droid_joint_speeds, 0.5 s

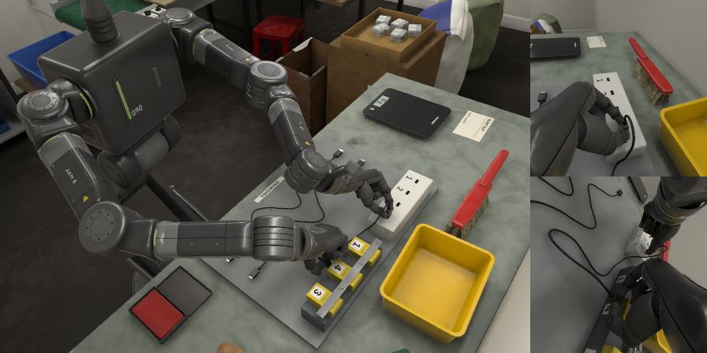R joints 74 24 -61 54 93 -65 -72, 648 -128 55, 31 1 -95, 7 100 4, 2, tips 21 34 107, 18 58 108, 6 45 63, -10 43 56, -22 41 51. L joints 80 -7 -83 40 23 -89 145, 702 50 75, 64 -4 -77, -11 -99 -4, 2, tips 15 -35 124, 16 -59 126, 7 -45 63, -10 -43 56, -22 -41 51. Torso joints 312. Base. Camera 830 -561 790, -42 57 -71, 85 52 -8

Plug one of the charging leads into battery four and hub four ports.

[0.00, 0.00, 0.00, -0.01, 0.01, -0.01, -0.01, 1.00, 0.000, 0.000, 0.000, 0.000, 0.000, 0.000, 0.000, 0.000, 0.000, 0.000, 0.000, 0.000, 0.000, 0.000, 0.000, 0.00, 0.00, 0.02, -0.01, 0.01, 0.01, 0.00, 1.00, 0.000, 0.000, 0.000, 0.000, 0.000, 0.000, 0.000, 0.000, 0.000, 0.000, 0.000, 0.000, 0.000, 0.000, 0.000, 0.000, 0.000, 0.000, 0.000]
